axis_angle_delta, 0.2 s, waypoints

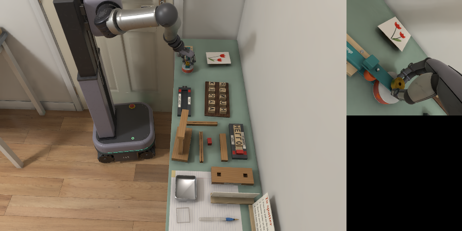R 442 -94 55, -1 1 -100, 98 -22 -1, 18, tips 13 23 105, 20 55 105, 5 53 105, -9 37 47. Base. Camera 234 -1249 1075, 7 61 -79, 99 -11 0

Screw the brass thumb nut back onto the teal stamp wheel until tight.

position: 0.0 0.2 0.0; rotation: -0.01 0.00 -1.00 35.0; gripper: 0.4; thumb: 0.2 1.6 -0.5; index: -0.1 -0.7 -0.2; middle: -0.1 -0.7 -0.3; ring: 0.0 0.0 0.0
base: 0.0 0.0 0.0
